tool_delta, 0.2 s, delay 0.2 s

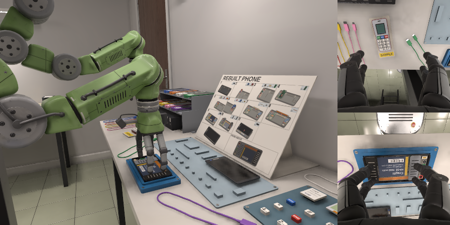R -65 258 604, -2 100 5, -36 -6 93, 88, tips 18 -52 147, 18 52 147, -18 52 147, -18 -52 146. L -145 130 997, 0 100 0, 36 0 -93, 126, tips 18 74 147, 18 -74 147, -18 -74 147, -18 74 147. Base. Camera 303, -1 19 98, 100 5 0

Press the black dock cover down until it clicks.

R501500515496499500501t500500500i500500500m500500500r500500501 L500500500 B500500500
